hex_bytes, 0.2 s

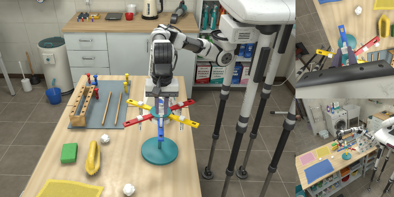R 44 569 753, 0 100 0, -100 0 2, 19. Base. Camera 1741, 0 57 82, 100 1 0

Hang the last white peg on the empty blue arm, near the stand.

808809870800800800FFF800800800
